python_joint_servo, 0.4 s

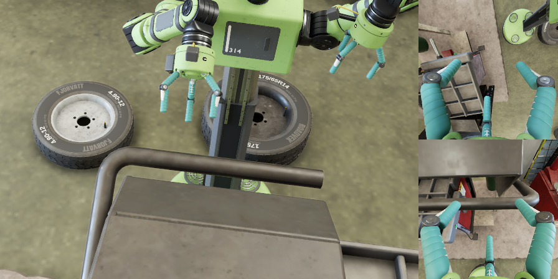R joints 114 17 -56 64 -128 91 5, 659 -129 1615, 86 2 -50, 27 -86 43, 102. L joints 163 35 -128 70 -32 108 -44, 401 223 1572, 10 -23 -97, -97 -25 -5, 102. Torso joints 934. Camera 1470 -75 2590, -62 0 -79, -11 99 8
right.servo_j([1.994, 0.302, -0.981, 1.114, -2.242, 1.589, 0.084])
right.gripper.move(0.102)
left.servo_j([2.838, 0.602, -2.233, 1.216, -0.561, 1.889, -0.762])
left.gripper.move(0.102)
torso.move(0.934)

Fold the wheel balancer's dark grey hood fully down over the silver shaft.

right.servo_j([2.005, 0.280, -0.992, 1.084, -2.257, 1.586, 0.091])
left.servo_j([2.837, 0.604, -2.233, 1.215, -0.561, 1.890, -0.764])
